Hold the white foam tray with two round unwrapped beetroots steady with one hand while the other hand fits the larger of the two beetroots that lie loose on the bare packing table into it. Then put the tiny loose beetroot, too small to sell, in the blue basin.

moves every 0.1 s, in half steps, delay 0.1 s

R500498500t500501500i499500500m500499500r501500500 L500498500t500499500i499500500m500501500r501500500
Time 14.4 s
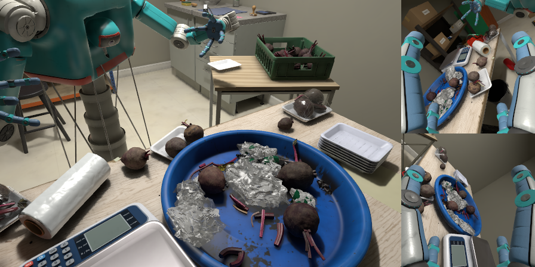C535 R410556362595508529530486406126t500427623i572500623m500572623r428500623e346601397 L502558482447507416416487552126t500573623i573500623m500427623r427500623e476577567

R501498503499500502500t500509500i491500500m500491500r509500500 L498500499t500491500i491500500m500509500r509500500
R504500505498502504500t500512500i488500500m500488500r512500500 L497502494502498501500t500488500i488500500m500512500r512500500
R511506510495504509500t500511500i489500500m500489500r511500500 L493506487508496502500t500489500i489500500m500511500r511500500
R519510515494506515500t500508499i490500499m500490499r510500499 L492512480512494504500t500492500i489500500m500511500r511500500
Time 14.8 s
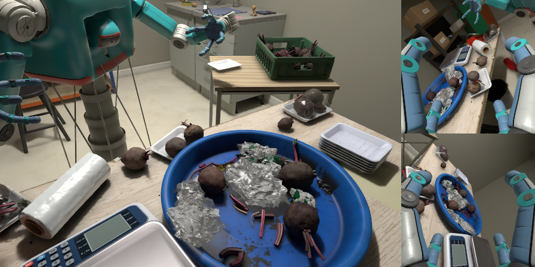C535 R411557363595512528529485406109t500439624i561500624m500561624r439500624e346601398 L501559480448509415415485550109t500561623i561500623m500439623r439500623e475577567

R525514513492510520500t500506500i490500500m500490500r510500500 L490518472513492505500t500494500i489500500m500511500r511500500
R531520505491512527500t500505500i496500500m500496500r504500500 L487524464515490506500t500495500i489500500m500511500r511500500
R533526492490512528500t500505500i495500500m500495500r505500500 L486526461520488506500t500495500i489500500m500511500r511500500
R536530478487512529500t500501500i499500500m500499500r501500500 L487528460520488506500t500494500i489500500m500511500r511500500
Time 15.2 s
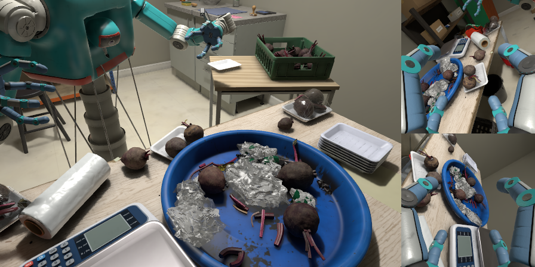C535 R418562364593530519525484404094t500446623i553500623m500553623r447500623e344599395 L499564473453517413413476542090t500554624i549500623m500451623r451500623e475578567

R543530470487514529500t500506501i482500499m500482499r518500499 L487528460520488506500t500492500i489500500m500511500r511500500
R549528467490514528500t500501500i498500500m500498500r502500500 L485526459520488506500t500491500i488500500m500512500r512500500
R558524471490514528500t500504500i495500500m500495500r505500500 L486526461519488507500t500491500i488500500m500512500r512500500
R570522478487514529500t500501499i506500500m500506500r494500500 L486526461519488507500t500491500i488500500m500512500r512500500
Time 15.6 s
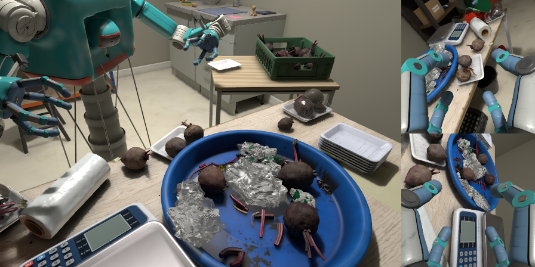C535 R428569357586551507519481404083t500449624i546500623m500546623r454500623e347596385 L496571464460528413411467530066t500544624i536500624m500464624r464500624e475578565

R581520492487512529500e555482434 L486526461520488506500t500488500i494500500m500506500r506500500
R588518505490512528500e570480435 L487528460520488506500t500488500i496500500m500504500r504500500
R588516521490512528500e577478439 L487530460520488506500t500495499i492500498m500508498r508500498
R584516537489512526500e580472442 L486528461520488506500t500486495i477500491m500523491r523500491
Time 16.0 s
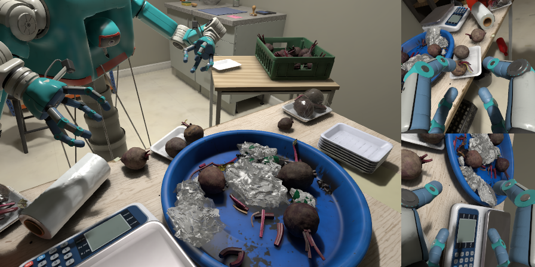C535 R446574357573568494515476404086t500450623i549500623m500549623r451500623e361591371 L494578456466539414410459517046t500531623i528500623m500472623r472500623e477577561

R578516554489512526500e571452433 L485528463519488507500t500494498i494500498m500506498r506500498
R569520567491512527500e567430424 L485528463519488507500t500487496i488500495m500512495r512500495
R552524577491512527500e574420428 L488530462520488506500t500503502i512500504m500488504r488500504
R534530583490512528500e589424445 L488532462521488507500
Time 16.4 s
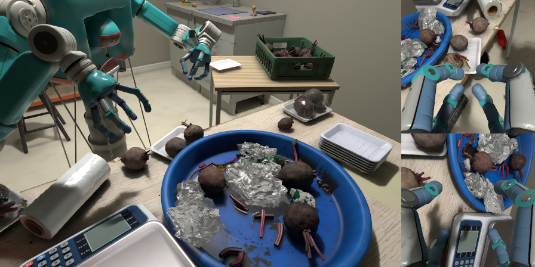C535 R460578368559579483512471405086t500450623i550500623m500550623r450500623e372582360 L491584449471548417411454505023t500521620i515500619m500485619r485500619e478576557

R512534581491512529500e594436466 L489532465521488507500t500507503i512500504m500488504r488500504
R493536573491512529500e591454486 L488534467520488506500
R477538562491512531500e581466497 L487536468520488506500
R467536550489512530500e569454493 L487536468519490507500
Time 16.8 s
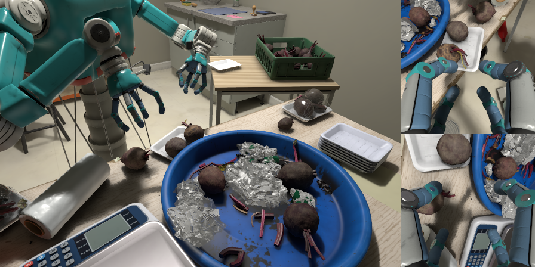C535 R461585384539587471509465407086t500450623i550500623m500550623r450500623e392569351 L489592441475559423414450489041t500528623i527500623m500473623r473500623e479574550

R462534534491512527500e554442487 L491534475517490507500
R465532520492510523500e540446489 L492530480516490504500
R473524509494508520500e526462493 L496522487512492502500
R483514502496506512500e513478496 L497514492506496501500
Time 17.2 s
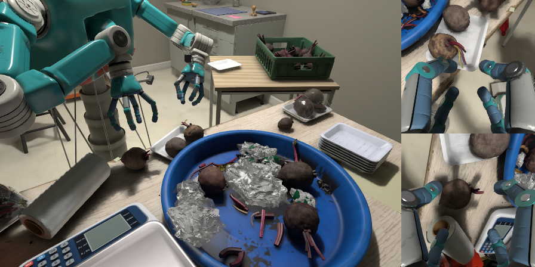C535 R454593390519590461509459409086t500450623i550500623m500550623r450500623e406556350 L488600436478567429418449476042t500528623i527500623m500473623r473500623e479572542

R490506502499502506500 L496506498504498502500
L496500500
hold
hold
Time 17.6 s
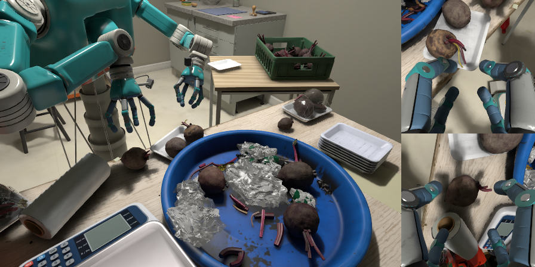C535 R453594390516590461509459409086t500450623i550500623m500550623r450500623e406555349 L488601435478568430418448474042t500528623i527500623m500473623r473500623e479572541

hold
hold
hold
R497496501 L497496501
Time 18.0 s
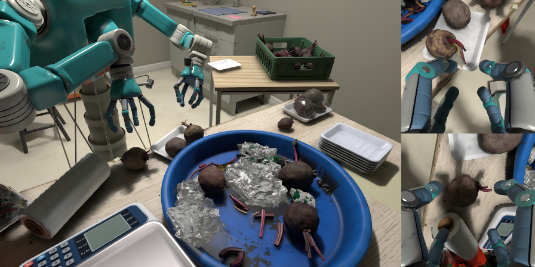C535 R453594390516591461509459409086t500450623i550500623m500550623r450500623e406555349 L487601435478568430418448475042t500528623i527500623m500473623r473500623e479572541

hold
R497496501
L500496500
hold
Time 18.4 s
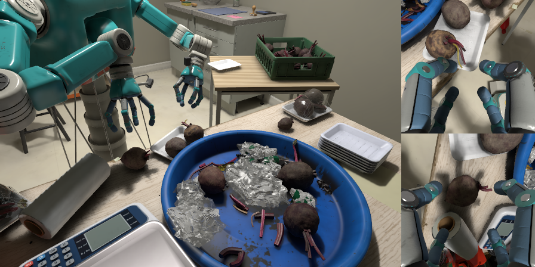C535 R452594390516591461509459409086t500450623i550500623m500550623r450500623e406555349 L487601436478568430418448475042t500528623i527500623m500473623r473500623e479572541

R498498499t500501500i499500500m500499500r501500500 L500498500t500499500i499500500m500501500r501500500
R497504496501498498500e492488494 L498504499t500496499i494500498m500506498r506500498
R495512493502496496500e483480489 L498512495t500497500i497500500m500503500r502500500
R494524486504494493500e464476479 L497524489t500497499i495500499m500505499r505500499
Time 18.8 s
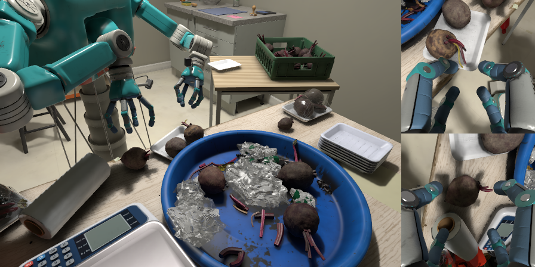C535 R452596389518591461510459409085t500451623i549500623m500549623r451500623e405553348 L488602435478568430418448475036t500525623i524500622m500476622r476500622e478573541

R490538479507490490500e447482481 L497536485t500501500i501500500m500499500r499500500
R492548476508488489500e437490483 L498544478t500500501i501500501m500499501r499500501
R497552476506490489500e444496487 L497546476498500499500t500500501i502500501m500498501
R499548479504494493500 L496540478
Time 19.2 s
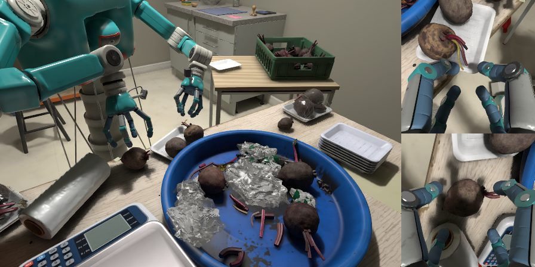C535 R451606384527591467514463408084t500451623i549500623m500549623r451500623e393551344 L487612431478568430418448475036t500525623i525500623m500475623r475500623e475575536

R501538485 L497532480
R502526492 L495524484
R503518495t500505500i495500500m500495500r505500500 L496516487t500494500i495500500m500505500r506500500
R502512496t500511500i488500500m500488500r512500500 L497510492i490500500m500510500r511500500
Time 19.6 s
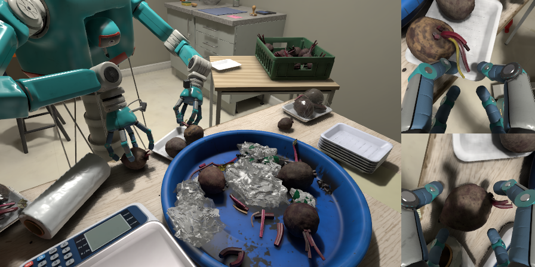C535 R452613382528591468514463408083t500452623i548500623m500548623r452500623e390552344 L486618427478568430418448475034t500523623i524500623m500476623r476500624e472577532

R501508498t500512500i488500500m500488500r512500500 L497506492t500494500i495500500m500505500r506500500
R500504500t500512500i488500500m500488500r504500500 Lt500494500i494500500m500506500r507500500
R500500500t500500499i498500500m500498500r502500500 Lt500498499i497500499m500503499r504500498
Rt500500499i492500498m500495498r508500498 Lt500496497i492500496m500508496r509500495
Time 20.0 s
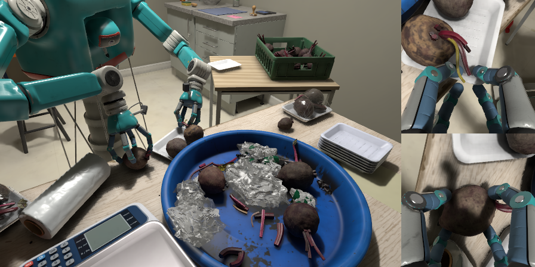C535 R452614382528591468514463408060t500465623i541500624m500537624r458500623e390553345 L486619426478568430418448475019t500516623i517500623m500483623r483500624e472577531

Rt500501499i490500498m500493498r511500498 Lr508500496
Lt500496498i494500497m500506497r508500496
hold
Lm500503499
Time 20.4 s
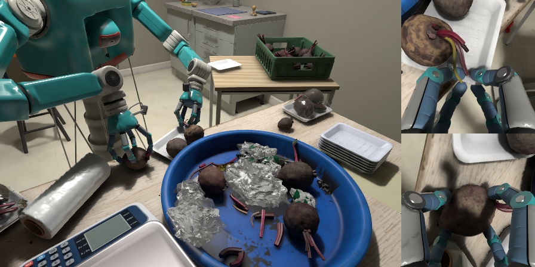C535 R452614381528591468514463408058t500465622i541500623m500536623r459500623e390553345 L486619426478568430418448475010t500513621i514500621m500489620r486500622e472577531

Li494500497
hold
hold
hold
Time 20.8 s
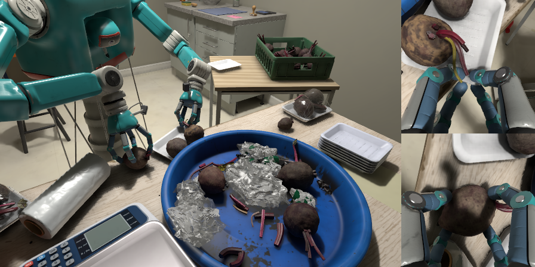C535 R452614381528591468514463408058t500465622i541500623m500536623r459500623e390553345 L486619426478568430418448475009t500512620i514500621m500490620r486500622e472577531

hold
hold
hold
hold
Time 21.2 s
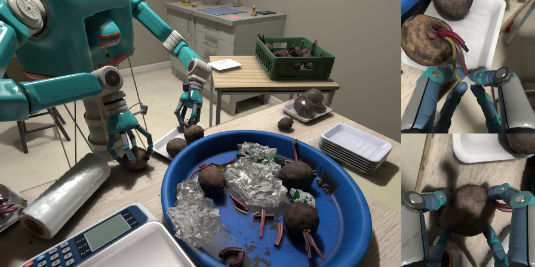C535 R452614381528591468514463408058t500465622i541500623m500536623r459500623e390553345 L486619426478568430418448475009t500512620i514500621m500490620r486500622e472577531

hold
hold
hold
hold
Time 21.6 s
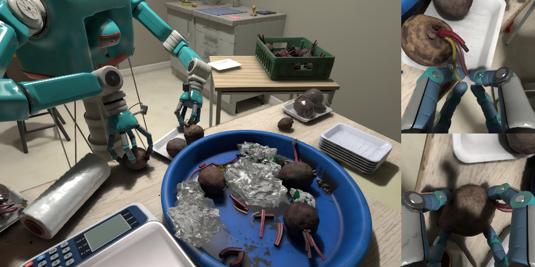C535 R452614381528591468514463408058t500465622i541500623m500536623r459500623e390553345 L486619426478568430418448475009t500512620i514500621m500490620r486500622e472577531

hold
hold
hold
hold
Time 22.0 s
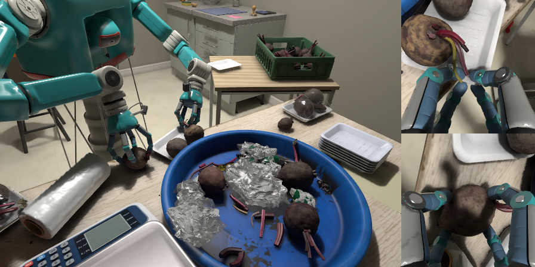C535 R452614381528591468514463408058t500465622i541500623m500536623r459500623e390553345 L486619426478568430418448475009t500512620i514500621m500490620r486500622e472577531

hold
hold
hold
hold
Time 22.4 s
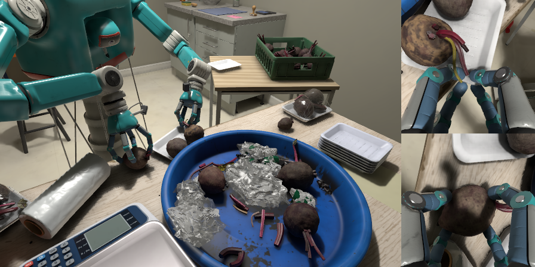C535 R452614381528591468514463408058t500465622i541500623m500536623r459500623e390553345 L486619426478568430418448475009t500512620i514500621m500490620r486500622e472577531

hold
hold
hold
hold
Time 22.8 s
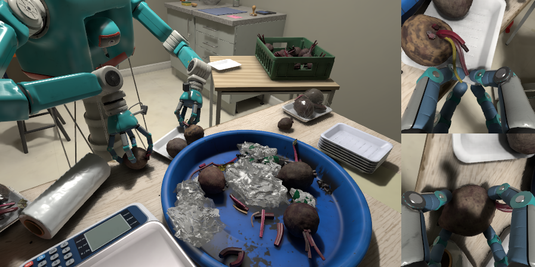C535 R452614381528591468514463408058t500465622i541500623m500536623r459500623e390553345 L486619426478568430418448475009t500512620i514500621m500490620r486500622e472577531

hold
hold
hold
hold
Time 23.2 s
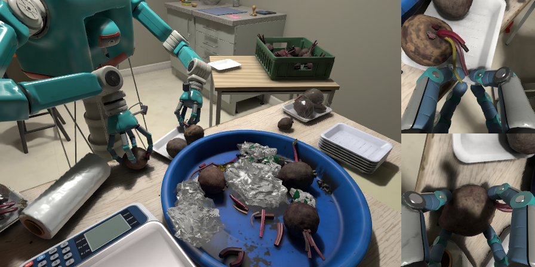C535 R452614381528591468514463408058t500465622i541500623m500536623r459500623e390553345 L486619426478568430418448475009t500512620i514500621m500490620r486500622e472577531

hold
hold
hold
hold
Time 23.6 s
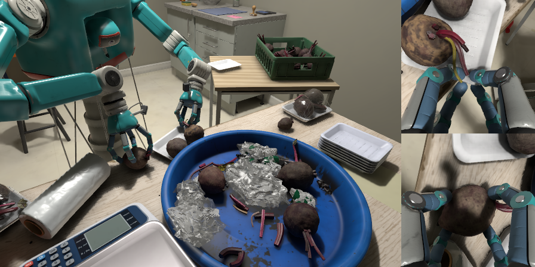C535 R452614381528591468514463408058t500465622i541500623m500536623r459500623e390553345 L486619426478568430418448475009t500512620i514500621m500490620r486500622e472577531

hold
hold
hold
hold
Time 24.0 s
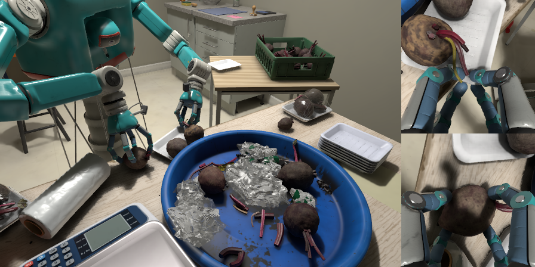C535 R452614381528591468514463408058t500465622i541500623m500536623r459500623e390553345 L486619426478568430418448475009t500512620i514500621m500490620r486500622e472577531

hold
hold
hold
hold
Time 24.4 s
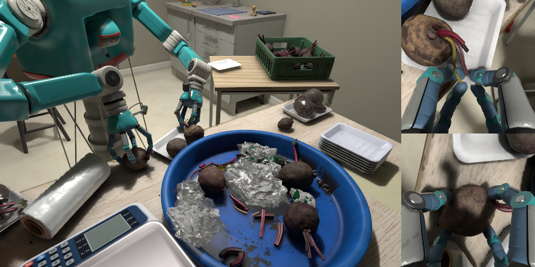C535 R452614381528591468514463408058t500465622i541500623m500536623r459500623e390553345 L486619426478568430418448475009t500512620i514500621m500490620r486500622e472577531

hold
hold
hold
hold
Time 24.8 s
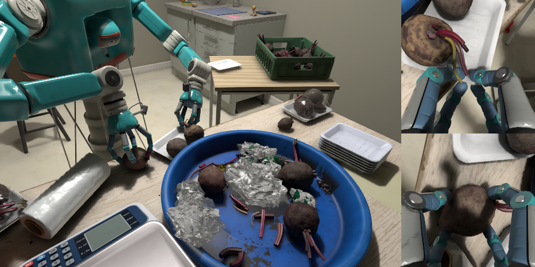C535 R452614381528591468514463408058t500465622i541500623m500536623r459500623e390553345 L486619426478568430418448475009t500512620i514500621m500490620r486500622e472577531

hold
hold
hold
hold
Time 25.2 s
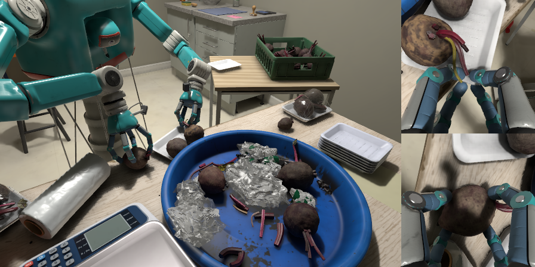C535 R452614381528591468514463408058t500465622i541500623m500536623r459500623e390553345 L486619426478568430418448475009t500512620i514500621m500490620r486500622e472577531

hold
hold
hold
hold
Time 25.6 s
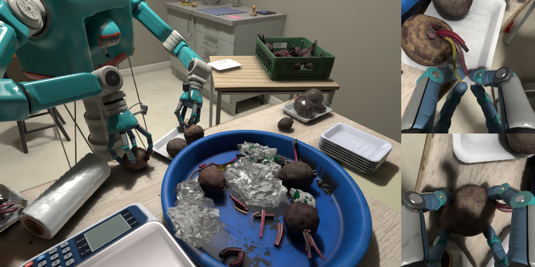C535 R452614381528591468514463408058t500465622i541500623m500536623r459500623e390553345 L486619426478568430418448475009t500512620i514500621m500490620r486500622e472577531

hold
hold
hold
hold
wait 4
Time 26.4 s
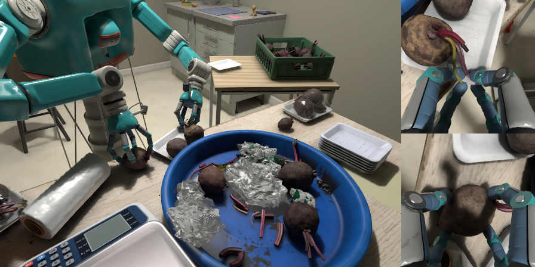C535 R452614381528591468514463408058t500465622i541500623m500536623r459500623e390553345 L486619426478568430418448475009t500512620i514500621m500490620r486500622e472577531

hold
hold
hold
hold
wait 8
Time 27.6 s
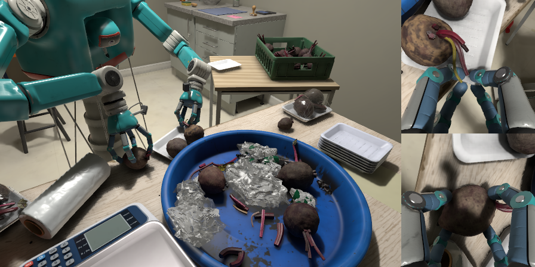C535 R452614381528591468514463408058t500465622i541500623m500536623r459500623e390553345 L486619426478568430418448475009t500512620i514500621m500490620r486500622e472577531

hold
hold
hold
hold
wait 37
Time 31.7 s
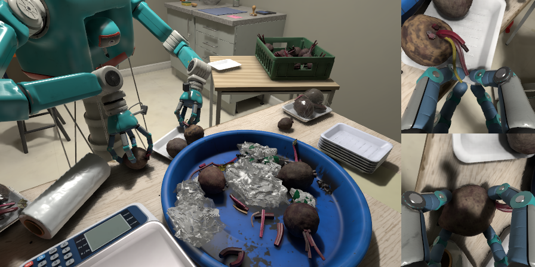C535 R452614381528591468514463408058t500465622i541500623m500536623r459500623e390553345 L486619426478568430418448475009t500512620i514500621m500490620r486500622e472577531

hold
hold
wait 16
R497490501
R497480501t500505499i484500497m500488497r515500497
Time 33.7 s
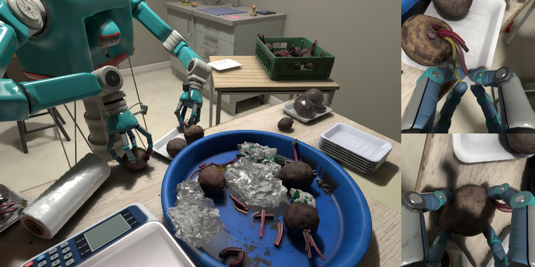C535 R452614382528591468514463408058t500465622i541500623m500536623r459500623e390553345 L486619426478568430418448475009t500512620i514500621m500490620r486500622e472577531

R500464500t500509498i480500495m500485496r518500496
R502452501500498500500t500510498i484500496m500489497
R505444503505484498500t500515496i485500496m500486496r517500496
R509446505511472497500t500509498i489500497m500490498r512500497
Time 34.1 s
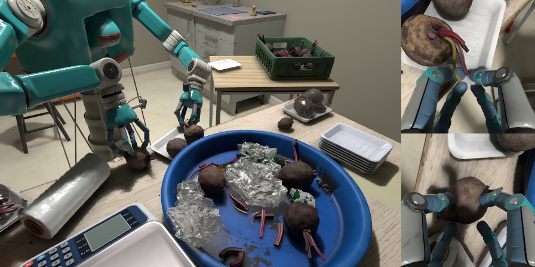C535 R452608382528591469515464408039t500471621i525500620m500524620r473500620e391549344 L486619426478568430418448475009t500512620i514500621m500490620r486500622e472577531

R516450513513466496500t500508499i490500498m500490498r510500498
R516464517513472498500t500497504i504500505m500504505r496500505
R510482512508484497500t500496504i505500505m500505505r495500505
Rt500498503i504500504m500504504r497500504
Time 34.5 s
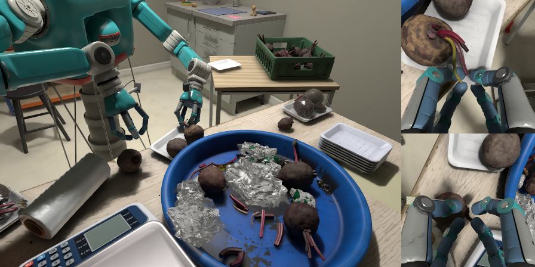C535 R456598385535592484535471411025t500479621i518500620m500517620r482500621e386538341 L486619426478568430418448475009t500512620i514500621m500490620r486500622e472577531

R498498499500500500500t500502502i498500502m500499502r502500502
Rt500504501i497500501m500497501r504500501
Rt500505500i496500500m500496500r505500500
Rt500506500i494500500m500495500r506500500
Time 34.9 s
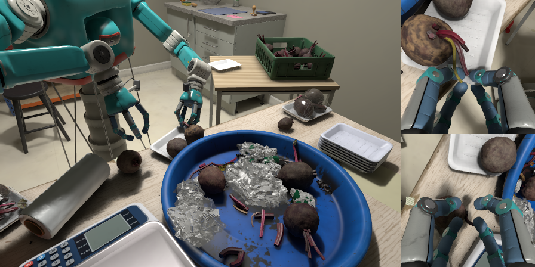C535 R456598385536592485535472411024t500480624i518500623m500518623r482500624e386538341 L486619426478568430418448475009t500512620i514500621m500490620r486500622e472577531

Rt500506500m500495500r506500500
Rt500505500i495500500m500495500r506500500
Rt500506500i494500500m500495500r506500500
Rt500506500i494500500m500494500r506500500
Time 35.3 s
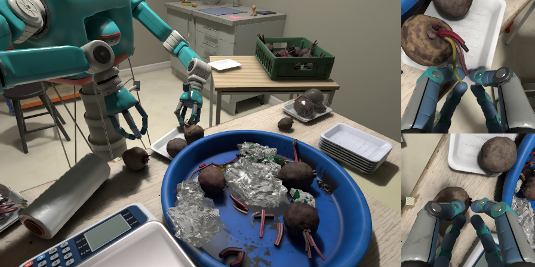C535 R456598384536592485535472411012t500487623i513500624m500512623r488500624e386538341 L486619426478568430418448475009t500512620i514500621m500490620r486500622e472577531

Rt500506500i494500500m500494500r506500500
Rt500506499i494500499m500494499r507500499
Rt500505499i495500499m500495499r505500499
Rt500505497i492500496m500492496r509500495
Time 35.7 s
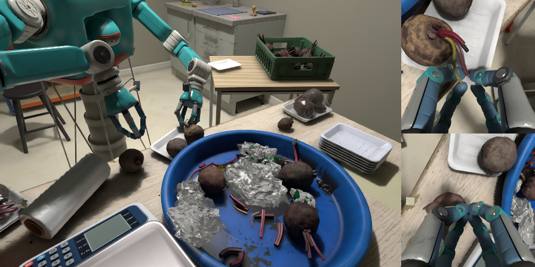C535 R456598384536592485535472411002t500492624i508500624m500508624r493500625e386538341 L486619426478568430418448475009t500512620i514500621m500490620r486500622e472577531

Rt500506497i492500496m500492496r509500495
Ri492500496m500492496
hold
hold
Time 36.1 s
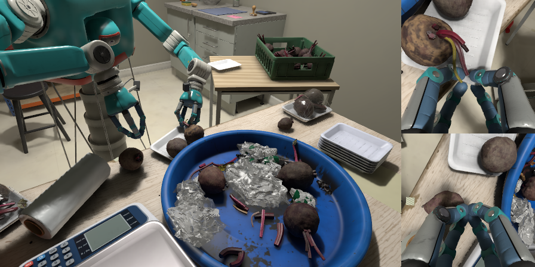C535 R456598384536592485535472411001t500493624i507500624m500507624r493500624e386538341 L486619426478568430418448475009t500512620i514500621m500490620r486500622e472577531

hold
Rt500505497m500493496r508500496
hold
hold
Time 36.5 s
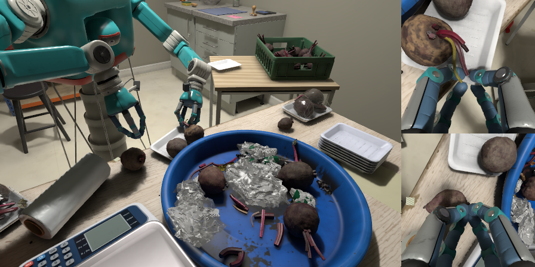C535 R456598384536592485535472411001t500493624i507500624m500507624r493500624e386538341 L486619426478568430418448475009t500512620i514500621m500490620r486500622e472577531

Ri493500496
Rr507500496
hold
Rt500504497
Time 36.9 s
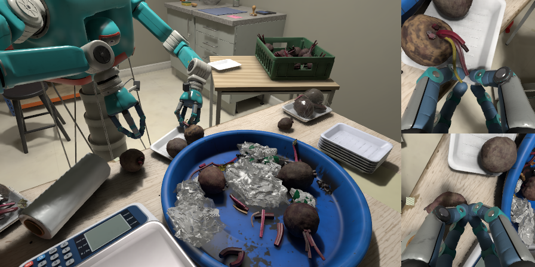C535 R456598384536592485535472411001t500493624i507500624m500507624r493500624e386538341 L486619426478568430418448475009t500512620i514500621m500490620r486500622e472577531

hold
hold
Rm500494497
hold
